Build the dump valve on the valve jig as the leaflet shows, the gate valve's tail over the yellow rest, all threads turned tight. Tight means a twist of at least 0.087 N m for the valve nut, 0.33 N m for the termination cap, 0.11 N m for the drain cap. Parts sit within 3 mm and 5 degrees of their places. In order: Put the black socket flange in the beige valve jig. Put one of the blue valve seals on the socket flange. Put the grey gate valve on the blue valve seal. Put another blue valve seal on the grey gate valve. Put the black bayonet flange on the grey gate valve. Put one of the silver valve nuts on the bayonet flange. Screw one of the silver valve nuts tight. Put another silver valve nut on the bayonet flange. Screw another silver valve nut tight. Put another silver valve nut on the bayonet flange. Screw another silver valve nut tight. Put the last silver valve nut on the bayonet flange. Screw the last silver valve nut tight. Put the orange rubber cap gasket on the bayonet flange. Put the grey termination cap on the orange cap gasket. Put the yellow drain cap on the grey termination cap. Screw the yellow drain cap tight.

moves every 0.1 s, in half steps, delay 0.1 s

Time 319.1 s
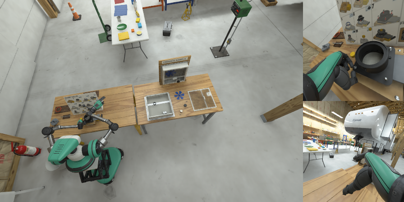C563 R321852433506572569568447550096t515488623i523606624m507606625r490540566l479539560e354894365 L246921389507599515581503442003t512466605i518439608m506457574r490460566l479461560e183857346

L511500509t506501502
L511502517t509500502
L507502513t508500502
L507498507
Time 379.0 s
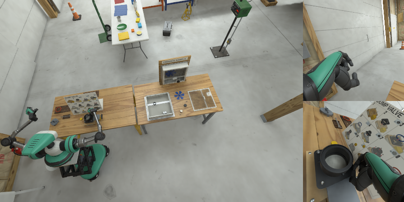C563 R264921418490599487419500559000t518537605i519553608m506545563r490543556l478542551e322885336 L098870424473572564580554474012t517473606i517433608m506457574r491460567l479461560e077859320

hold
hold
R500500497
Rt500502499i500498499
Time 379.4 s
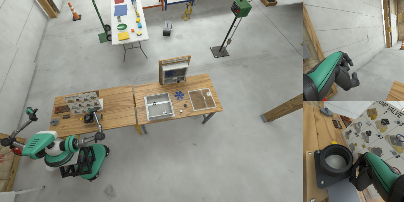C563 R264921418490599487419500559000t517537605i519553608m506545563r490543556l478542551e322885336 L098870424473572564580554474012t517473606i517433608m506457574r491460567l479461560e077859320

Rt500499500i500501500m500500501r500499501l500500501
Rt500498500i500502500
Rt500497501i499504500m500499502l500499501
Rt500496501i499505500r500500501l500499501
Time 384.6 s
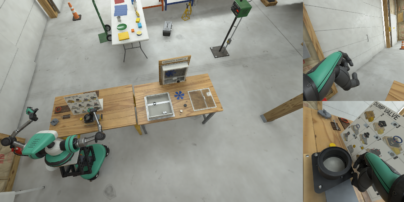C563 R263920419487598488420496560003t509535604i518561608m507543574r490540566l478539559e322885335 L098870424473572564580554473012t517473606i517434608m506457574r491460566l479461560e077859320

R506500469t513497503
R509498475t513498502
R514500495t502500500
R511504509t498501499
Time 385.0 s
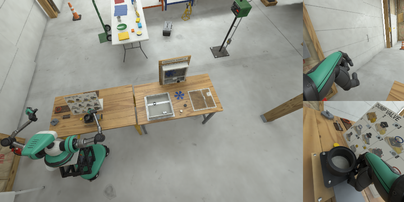C563 R264920414487598488420497560006t522532607i518561608m507543574r490540566l478539559e323883331 L097870423473572564580554474012t517473606i517434608m506457574r491460566l479461560e077859320

R508502514t496501499
R512500516t497501499
R517502517
R519502517t499500500
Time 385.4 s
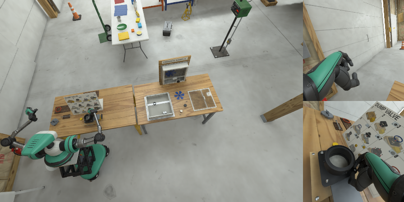C563 R265920416487598488419497559006t518533606i518564609m507543574r490540566l478539559e323884332 L097870423473572564580554474012t517473606i517434608m506457574r491460566l479461560e077859320

R512502513i499497499
R508500512
R495498513i500499499
R486498514
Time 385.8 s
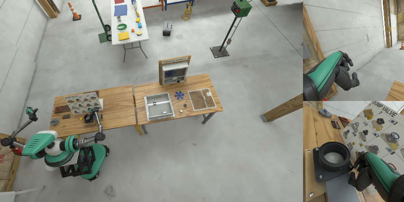C563 R268921419487598487420497560005t518533606i518561608m507543574r490540566l478539559e323884334 L098870424473572564580554474012t517473606i517434608m506457574r491460566l479461560e077859320

R481500512
R484500510
R486500502
R490498493
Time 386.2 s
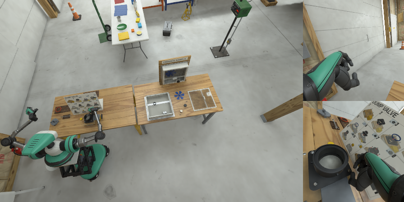C563 R264921421487598487420497560005t518533606i518561607m507543574r490540566l478539559e322886338 L098870424473572564580554474012t517473606i517434608m506457574r491460566l479461560e077859320

R490500487
R492500486
hold
R495500491t504500501
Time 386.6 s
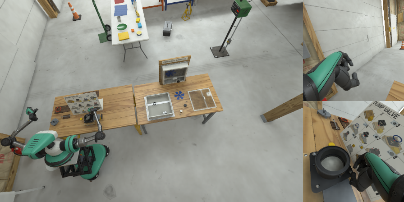C563 R263920420487598488420497560004t514533606i518561607m507543574r490540566l478539559e322885337 L098870424473572564580554474012t517473606i517434608m506457574r491460566l479461560e077859320

Rt506500501
hold
Rt507499501
R490500490t508499501
R485500484
R484500480t509499501
R484500474t511499502
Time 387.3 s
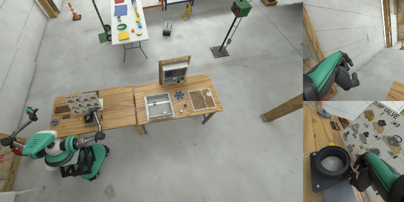C563 R263920420487598488420497560004t513533606i518561607m507543574r490540566l478539559e322885336 L098870424473572564580554473012t517473606i517434608m506457574r491460566l479461560e077859320

R489500471
R497500467
R504500466t514498502
R512498478t510500500
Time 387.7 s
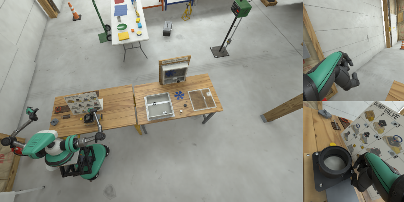C563 R263921417487598487420497559005t517532607i518561607m507543574r490540566l478539559e323884334 L098870425473572564580554473012t517473606i517434608m506457574r491460566l479461560e077859320

R514500495t499500499
R510502507t496500499
R508500514t494501499
R512500516t496501500i500500501
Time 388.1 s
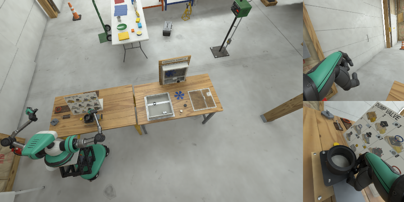C563 R264920414487598487419497559005t521532606i518561607m507543574r490540566l478539559e323883332 L097870423473572564580554474012t517473606i517434608m506457574r491460566l479461560e077859320

R517500517
R521502522t499500500i499500501
R518504519
R510502513
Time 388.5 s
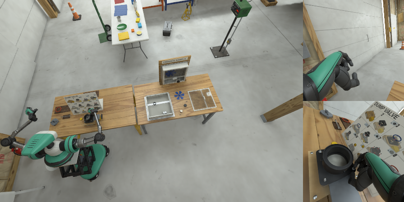C563 R267921418487598487420497559005t518533606i518563608m507543574r490540566l478539559e323884334 L098870424473572564580554474012t517473606i517434608m506457574r491460566l479461560e077859320

R497498511
R487496512
R483498514
R483500511
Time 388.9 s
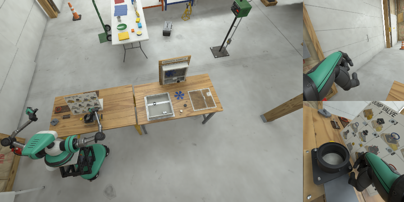C563 R266921420487598487420497560005t518533606i518561608m507543574r490540566l478539559e322885336 L098870423473572564580554474012t517473606i517434608m506457574r491460566l479461560e077859320

R486500502
R490498493
R492498488
R492500486
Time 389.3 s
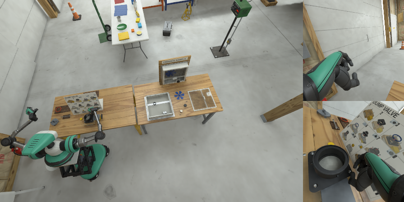C563 R263921421487598488420497560005t516533606i518561608m507543574r490540566l478539559e322885337 L098870424473572564580554474012t517473606i517434608m506457574r491460566l479461560e077859320

R490500484
R486500483t504500501
R485500481t506499501
R485500478
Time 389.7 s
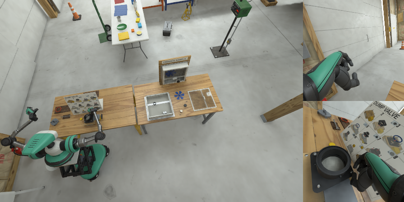C563 R263921419487598488420497560004t512534605i518561608m507543574r490540566l478539559e322885336 L098870424473572564580554474012t517473606i517434608m506457574r491460566l479461560e077859320

R492500474
R499500470t510499502
R506500469t512498502
R510498479t512500501
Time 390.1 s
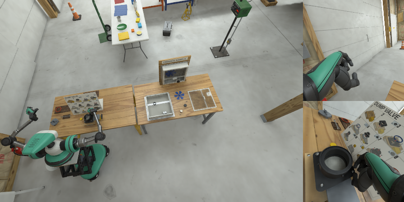C563 R263921416487598487420497559005t517533607i518561608m507543574r490540566l478539559e323883332 L098870424473572564580554474012t517473606i517434608m506457574r491460566l479461560e077859320

R514500498t501500500
R514504509t497500499
R510502513t495500499i500500499
R511502514
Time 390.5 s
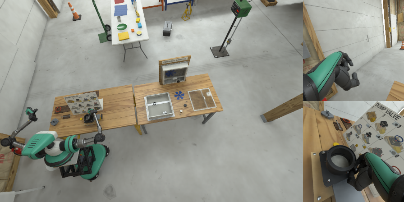C563 R264920414486598487419496559005t520533607i518561608m507543574r490540566l478539559e323883331 L097870423473572564580554474012t517473606i517434608m506457574r491460566l479461560e077859320

R517502517
R518502516i500498499
R512500513i501497499
R505500511
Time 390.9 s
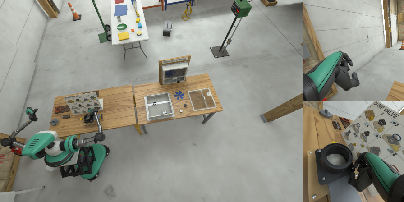C563 R267921418487598487420497559006t518532606i518563608m507543574r490540566l478539559e323884334 L098870424473572564580554474012t517473606i517434608m506457574r491460566l479461560e077859320

R495498513i500499500
R488498514
R484500512
R483500511
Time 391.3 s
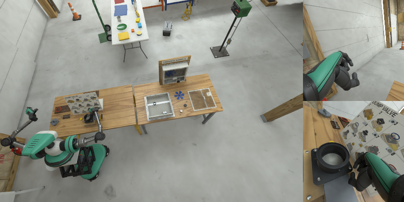C563 R266921420487598487420497560005t518532606i518561608m507543574r490540566l478539559e322885336 L098870424473572564580554474012t517473606i517434608m506457574r491460566l479461560e077859320

R486500502
R490498493
R492500486
R492500486
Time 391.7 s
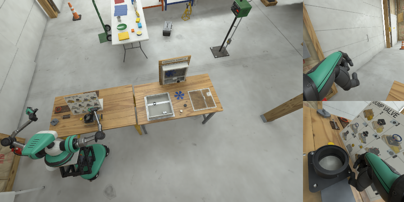C563 R264921421487598488420497560005t517533606i518561608m507543574r490540566l478539559e322886338 L098870424473572564580554474012t517473606i517434608m506457574r491460566l479461560e077859320

R489500486
R486498483t504500501
R485500481t506500502
R485500478
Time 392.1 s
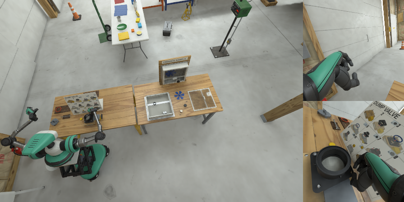C563 R263921419487598488420497560004t512533605i518561608m507543574r490540566l478539559e322885336 L098870424473572564580554474012t517473606i517434608m506457574r491460566l479461560e077859320

R492500474
R501502472t513499502
R506502469t515498502
R510498479t512500500
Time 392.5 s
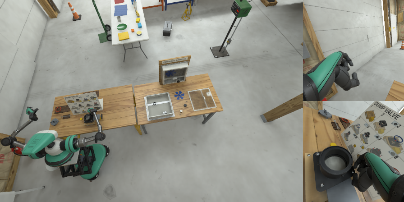C563 R263921417487598487420497559005t514533607i518561608m507543574r490540566l478539559e323884334 L098870424473572564580554473012t517473606i517434608m506457574r491460566l479461560e077859320

R514498498t500500499
R511502509t497500500
R510502513t495500500
R511500514t496500500
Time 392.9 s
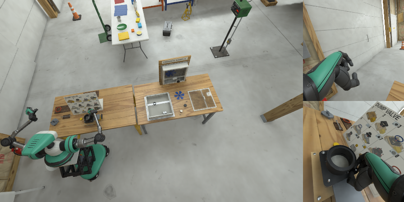C563 R264921414487598487419497559005t521533606i518561607m507543574r490540566l478539559e323883331 L097870423473572564580554474012t517473606i517434608m506457574r491460566l479461560e077859320

R512500513
hold
hold
hold
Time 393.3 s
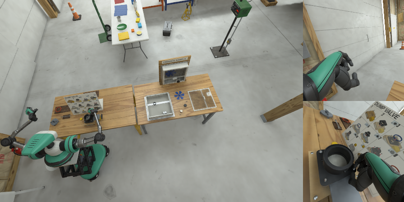C563 R266921417487598488420497559006t517533606i518563608m507543574r490540566l478539559e323884333 L098870424473572564580554474012t517473606i517434608m506457574r491460566l479461560e077859320

Ri500497500
R503502500
R507502504i500496499
R511502506
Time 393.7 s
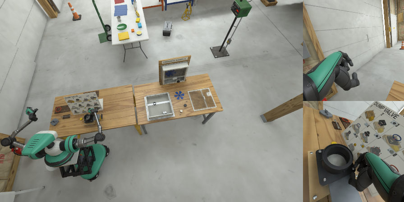C563 R266920417487598488420497560006t517533606i518563609m507543574r490540566l478539559e323884333 L097870424473572564580554474012t517473606i517434608m506457574r491460566l479461560e077859320

R511502509i500496499
R508502512
R500500514
R488498514i500501500
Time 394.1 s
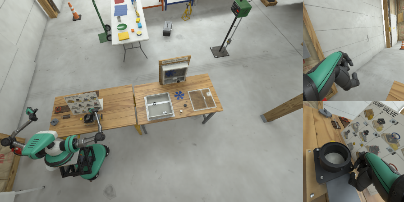C563 R267921418487598487420497560004t517532606i518560608m507543574r490540566l478539559e323884334 L098870424473572564580554474012t517473606i517434608m506457574r491460566l479461560e077859320

R483498514
R483500511
R486500502
R490498493
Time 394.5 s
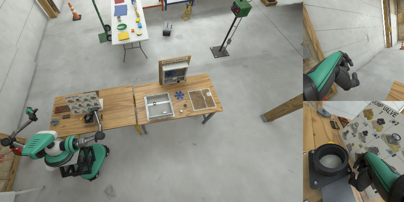C563 R265921421487598487420497559004t517533606i518561608m507543574r490540566l478539559e322886338 L098870424473572564580554474012t517473606i517434608m506457574r491460566l479461560e077859320

R490498487
R492500486
R490500484t503500500
R486500483
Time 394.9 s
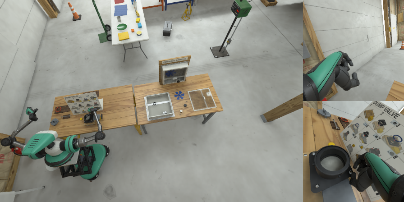C563 R263921420487598488420497560004t514533606i518561608m507543574r490540566l478539559e322885337 L098870424473572564580554474012t517473606i517434608m506457574r491460566l479461560e077859320

R485500481t507499501
R485500478t508499501
R492500474
R499500470
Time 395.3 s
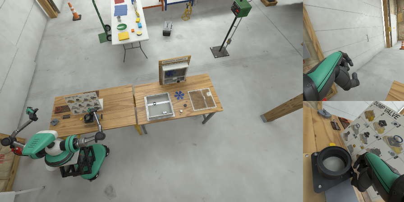C563 R263921419487598488420496560003t510534605i518561608m507543574r490540566l478539559e322885335 L098870424473572564580554473012t517473606i517434608m506457574r491460566l479461560e077859320

R506500469t512498502
R510498479t510499501
R514500498t501500500
R512502510t498500500
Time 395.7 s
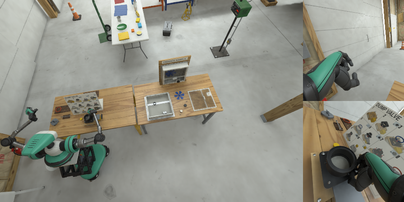C563 R264920414487598488420497559005t521532607i518561608m507543574r490540566l478539559e323883331 L097870423473572564580554474012t517473606i517434608m506457574r491460566l479461560e077859320

R510502513t496501499
R512502516
R517500517
R521502522t499500500i499501500
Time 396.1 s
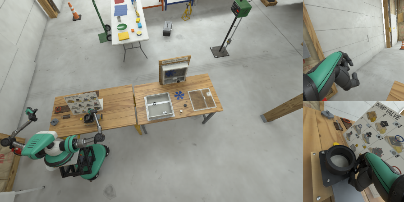C563 R264921415487598487419497559004t518533606i519560607m507543574r490540566l478539559e323883332 L097870423473572564580554474012t517473606i517434608m506457574r491460566l479461560e077859320

R522502523i499499499
R511504517
R497498511i500498500
R486496511i500499500
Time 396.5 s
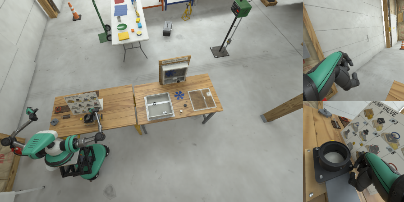C563 R268921419487598487420497560005t518533606i518562608m507543574r490540566l478539559e323884334 L098870424473572564580554473012t517473606i517434608m506457574r491460566l479461560e077859320

R481498512
R483500511
R486500502
R490500493
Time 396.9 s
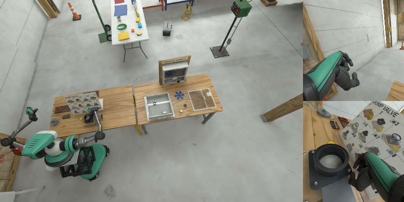C563 R264921421487598487420497560005t517533606i518561608m507543574r490540566l478539559e321886338 L098870424473572564580554474012t517473606i517434608m506457574r491460566l479461560e077859320

R493500487
R492500486
R489500486
R486500483t504499501
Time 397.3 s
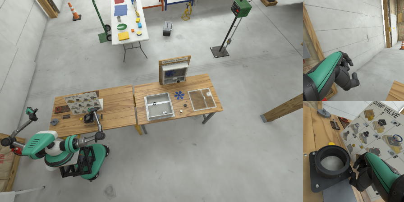C563 R263921420487598488420497560004t514533606i518561608m507543574r490540566l478539559e322885337 L098870424473572564580554474012t517473606i517434608m506457574r491460566l479461560e077859320

R485500481t506499502
R486500477t508499502
R492500474
R501500472t511499502
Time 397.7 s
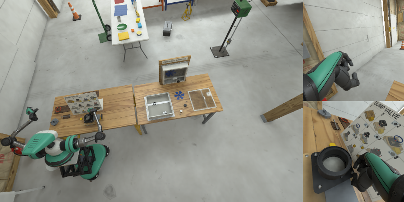C563 R263921419487598488420496560003t509534605i518561608m507543574r490540566l478539559e322885335 L098870424473572564580554473012t517473606i517434608m506457574r491460566l479461560e077859320

R506500469t513498503
R510498476t512499501
R514500495t501500500
R512502510t497500499
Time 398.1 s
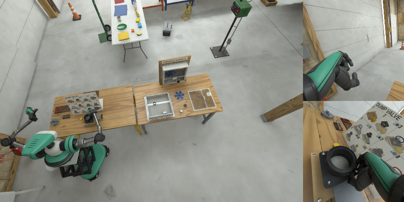C563 R264921414487598488420497559005t522532607i518561608m507543574r490540566l478539559e323883331 L097870423473572564580554474012t517473606i517433608m506457574r491460567l479461560e077859320

R510502516
R512502516
R517502517
R521502519
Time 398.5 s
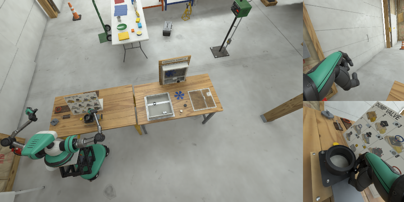C563 R264921415487598487419497559005t518533607i518562608m507543574r490540566l478539559e323883332 L097870423473572564580554474012t517473606i517434608m506457574r491460566l479461560e077859320

R514502514
R507500513i500497499
R495498513
R487498512i500499500
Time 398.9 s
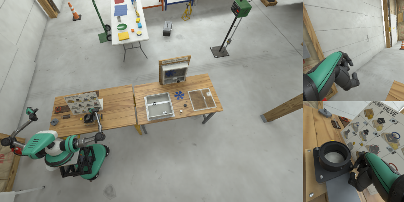C563 R268921419487598487420497560005t518533606i518561608m507543574r490540566l478539559e323884334 L098870424473572564580554474012t517473606i517434608m506457574r491460566l479461560e077859320

R483500514
R483500511
R486498502
R490498493
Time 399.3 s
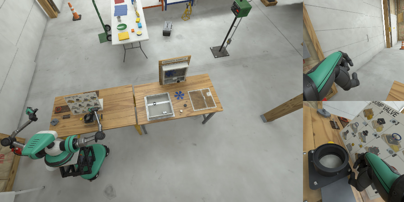C563 R264921421487598487420497560005t518533606i518561608m507543574r490540566l478539559e322886338 L098870424473572564580554474012t517473606i517434608m506457574r491460566l479461560e077859320

R492498486
R492500486
R495500489
R495500491
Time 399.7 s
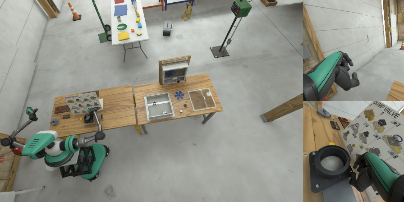C563 R263921420487598488420497560004t514533606i518561608m507543574r490540566l478539559e322885337 L098870424473572564580554474012t517473606i517434608m506457574r491460566l479461560e077859320

Rt505499501
Rt506499501
Rt507499502
R492500488t508499502
R488500484
R484500480t509499502
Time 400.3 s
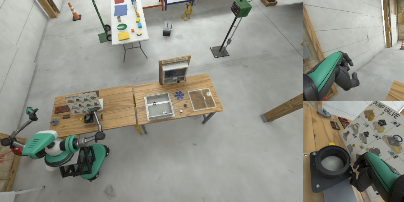C563 R263921420487598488420496560004t514534606i518561608m507543574r490540566l478539559e322885336 L098870424473572564580554474012t517473606i517434608m506457574r491460566l479461560e077859320

R484502474t511498502
R491502470
R499502467
R504500466t514497502
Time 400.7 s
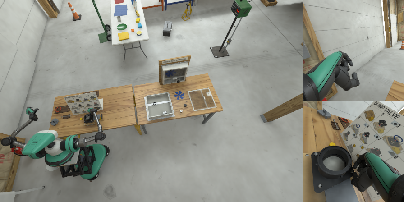C563 R263921418487598487420497560004t514533607i518561608m507543574r490540566l478539559e323884334 L098870425473572564580554473012t517473606i517434608m506457574r491460566l479461560e077859320

R508498473t514499501
R514500495t500500499i500501500
R510504507
R508502514t494501499
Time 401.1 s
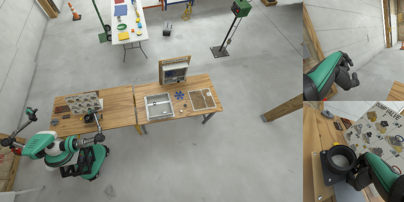C563 R265921414487598487420497559006t524532607i518561608m507543574r490540566l478539559e323883331 L097870423473572564580554474012t517473606i517434608m506457574r491460566l479461560e077859320

R512500516t494501500
R517500517
R519502517
R514502514i500497499
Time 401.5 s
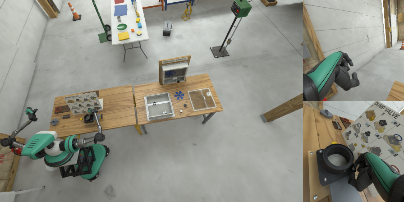C563 R266921417487598488420497559006t518533607i518563608m507543574r490540566l478539559e323884333 L097870424473572564580554474012t517473606i517434608m506457574r491460566l479461560e077859320

R507500513
R495498513
R487498512
R484500512
